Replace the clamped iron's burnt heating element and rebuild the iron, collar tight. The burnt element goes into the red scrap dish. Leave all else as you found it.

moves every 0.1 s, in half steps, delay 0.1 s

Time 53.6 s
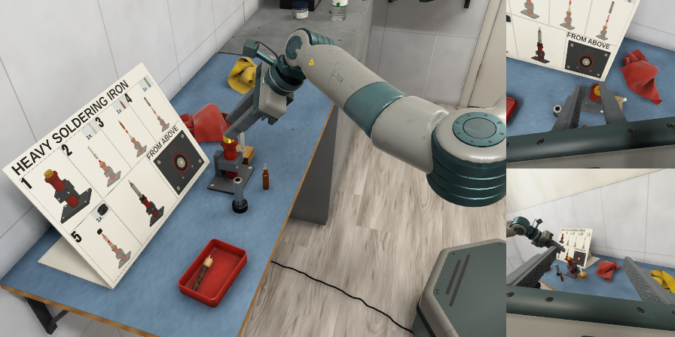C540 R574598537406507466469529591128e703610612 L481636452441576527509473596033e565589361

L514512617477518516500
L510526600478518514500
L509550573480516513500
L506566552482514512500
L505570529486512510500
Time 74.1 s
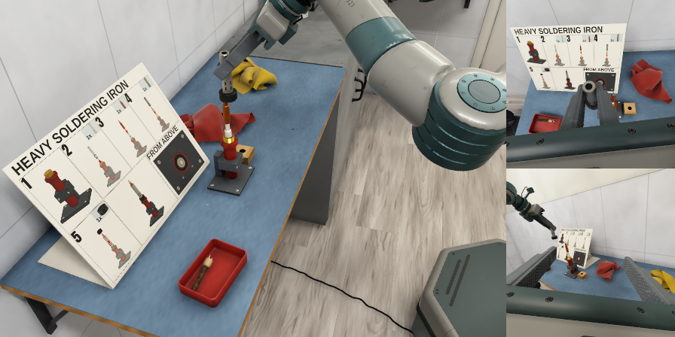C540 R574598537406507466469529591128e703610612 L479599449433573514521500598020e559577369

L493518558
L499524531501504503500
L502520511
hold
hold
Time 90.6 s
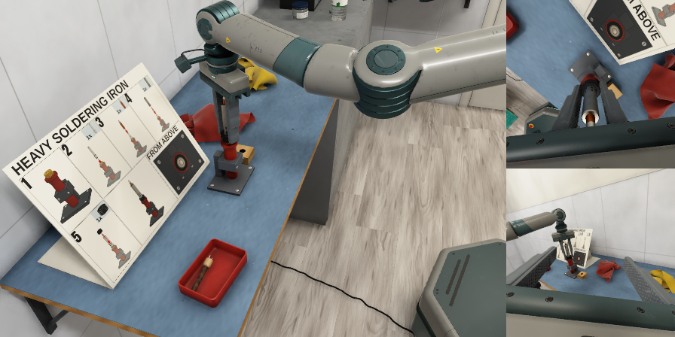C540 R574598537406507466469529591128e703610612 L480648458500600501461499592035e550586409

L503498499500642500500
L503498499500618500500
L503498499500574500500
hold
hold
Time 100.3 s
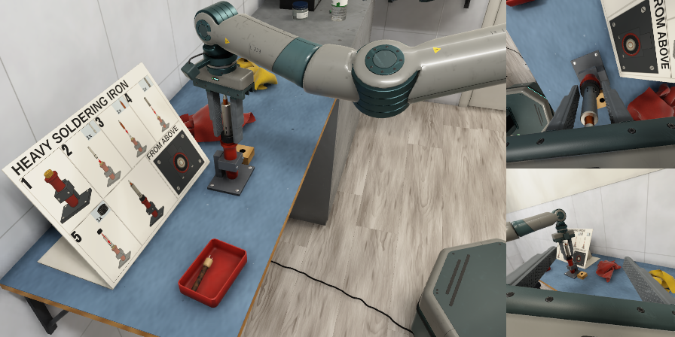C540 R574598537406507466469529591128e703610612 L479649458500600500410500544044e550588410

L503496499500358500500
L504498501498358499500
L504498501498358499500
L503498499500358500500
L503498499500358500500e501506513
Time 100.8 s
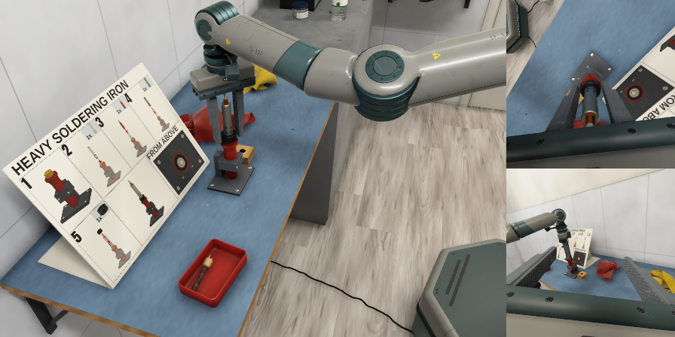C540 R574598537406507466469529591128e703610612 L480649458500600500416500445044e551590411

L503498499500358500500
L503496499500358500500
L504496501500358500500
L503498499500358500500
L503498499500358500500
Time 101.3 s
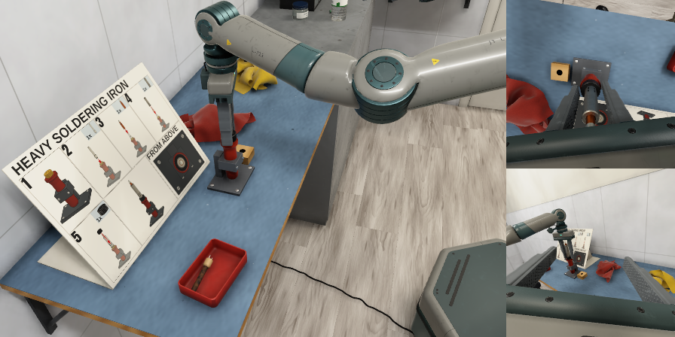C540 R574598537406507466469529591128e703610612 L480649458500600500505500400044e551593412

L503498499500358500500
L504498501500358500500e502508518
L504498501500358500500
L504498498500358500500
L503498499500358500500
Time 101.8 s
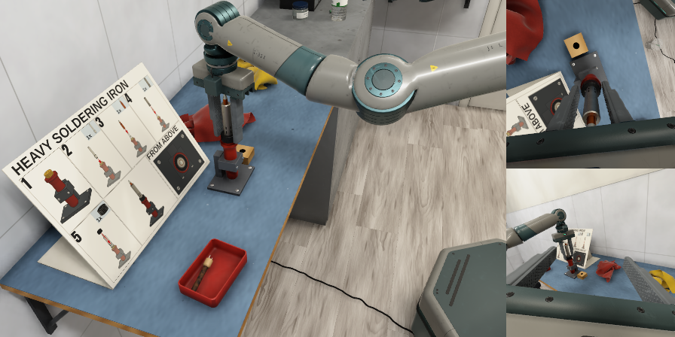C540 R574598537406507466469529591128e703610612 L480649458500600500589500454044e552596415

L503498499500358500500
L503498499500358500500
L503498499500382500500e502504516
L504498501500426500500
hold
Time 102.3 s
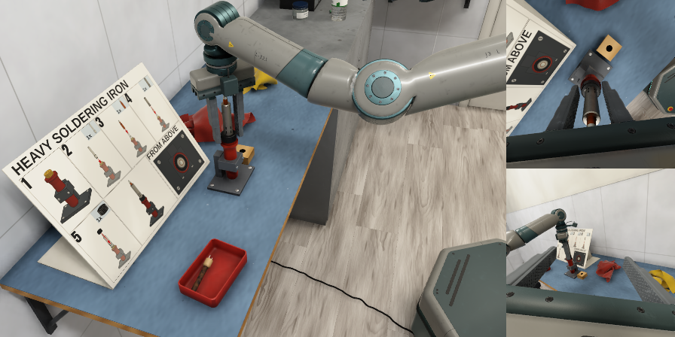C540 R574598537406507466469529591128e703610612 L480649458500600500586499551044e553599418

hold
L503496499500500500460
L503498499500500500460
L503498499500500500460
L503498499499500502490
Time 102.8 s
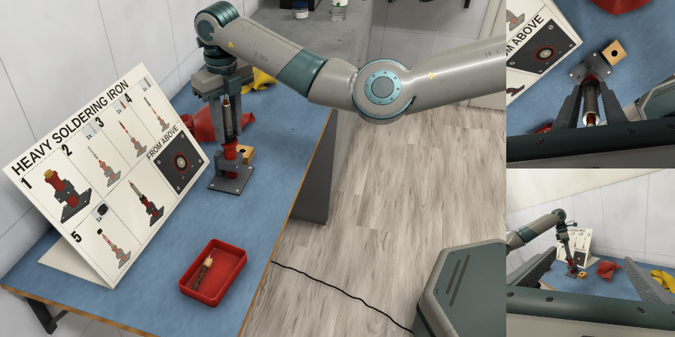C540 R574598537406507466469529591128e703610612 L480649458501600500578499563035e553599418

L503498499500524500490
L503498499500568500490
L503498499500606500500
L503498499502628501500
L503498499502634501500
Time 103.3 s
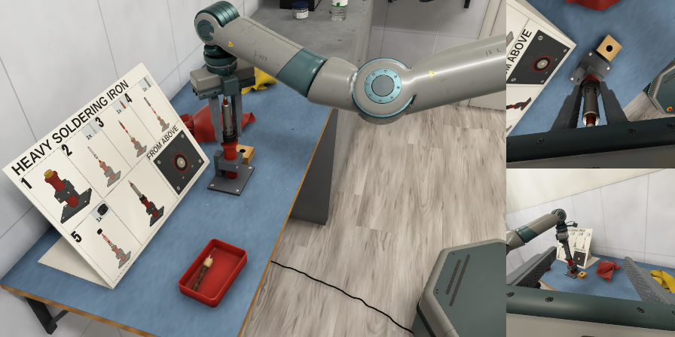C540 R574598537406507466469529591128e703610612 L480649458501600500593500536035e553598417

L503498499502636501500
L503498499500636500500
L503498499499638502500
L503498499502638501500e496482492
L503498499502638501500
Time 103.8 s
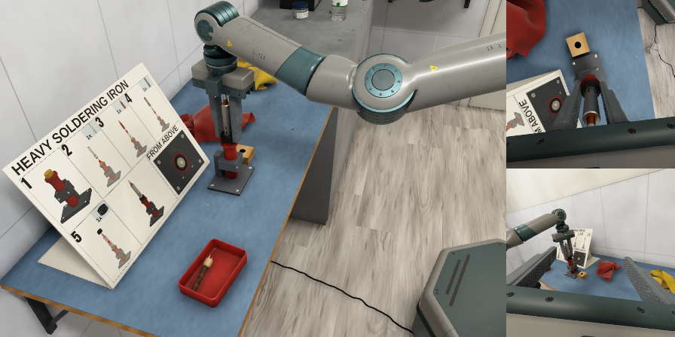C540 R574598537406507466469529591128e703610612 L480649458500600500575500434035e552595415

L503498499502636501500
L503498499502636501500
L503498499502638501500
L503498499502638501500
L503498499502638501500
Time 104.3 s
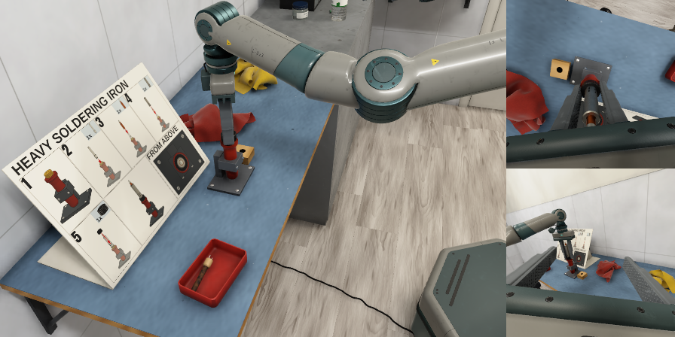C540 R574598537406507466469529591128e703610612 L480649458500600500485500401035e551592413

L503498499502636501500e495484497
L503498499502636501500
L503498499502638501500
L503498499500638500500
L503498499500638500500
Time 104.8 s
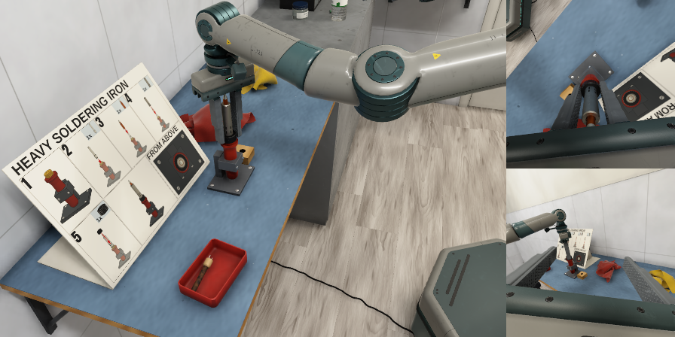C540 R574598537406507466469529591128e703610612 L480649458500600500413500451035e551590411

L503498499500636500500
L503498499500638500500
L503498499500638500500
L503498499500638500500e497484505
L503498499500638500500
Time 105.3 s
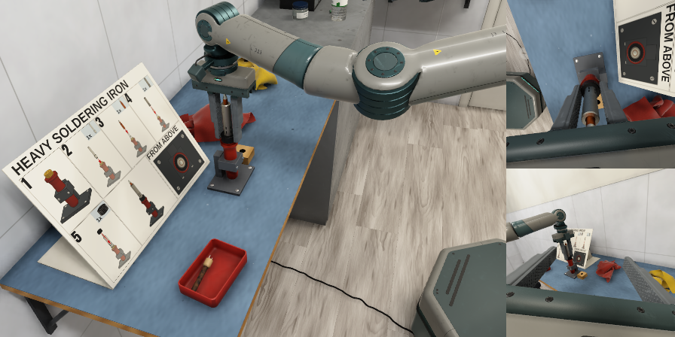C540 R574598537406507466469529591128e703610612 L480649458500600500412500547035e550588410

L503498499500638500500
L503498499500614500500
L503498499500574500500
hold
hold
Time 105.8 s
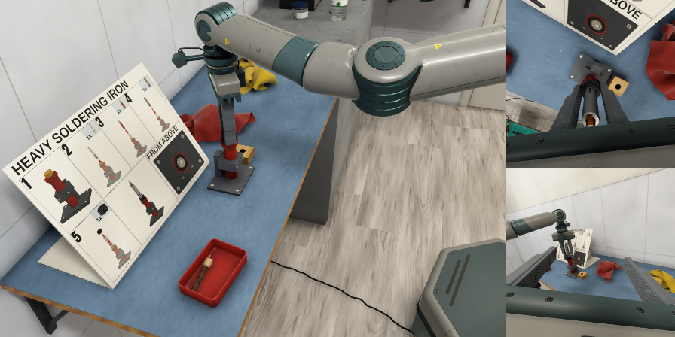C540 R574598537406507466469529591128e703610612 L480649458501600500480500598035e550586409

hold
hold
L504498501500502500520
hold
hold
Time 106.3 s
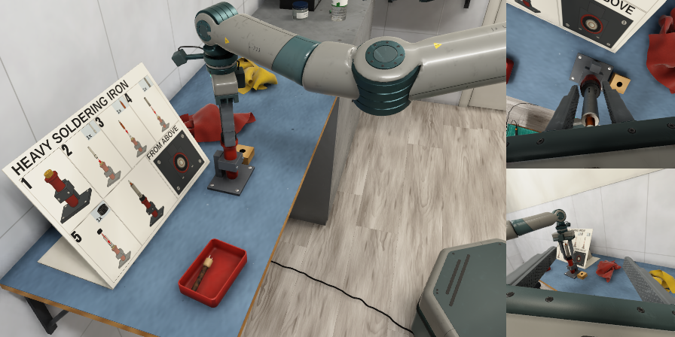C540 R574598537406507466469529591128e703610612 L480649458500600500483500599055e550586409

L503496499
L503494499500500500504
L503478499
L503456499502500501507
L503422499
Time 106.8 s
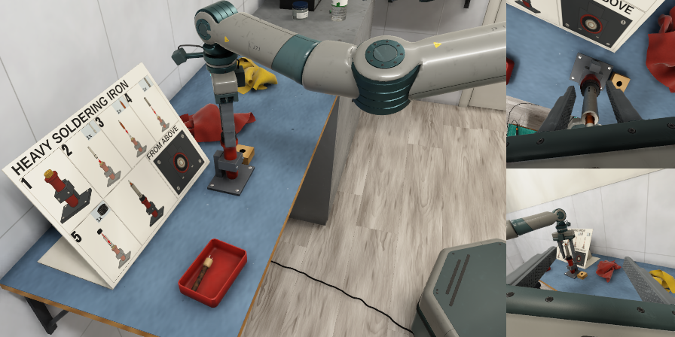C540 R574598537406507466469529591128e703610612 L480648458501600500484500599066e550586409

L504396498501500503504
L508378498501500506500
L515372496502500511500
L526374493504500522500e503462437
L537382491508500532508e510470408
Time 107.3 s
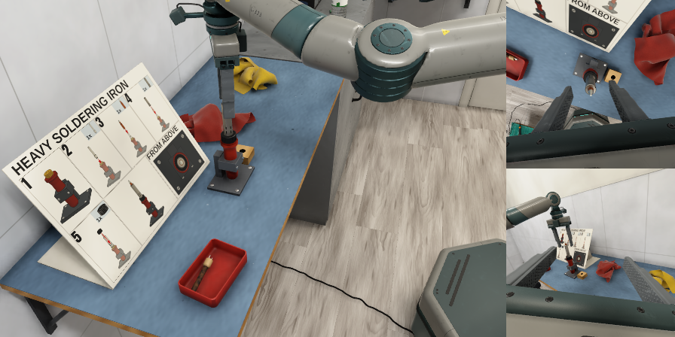C540 R574598537406507466469529591128e703610612 L481625458496600501484498599070e549578406

L555400486509500537500e519486392
L572416483510500540509
L587436481511500538500
L596454478511500538503
L591468479509500530500
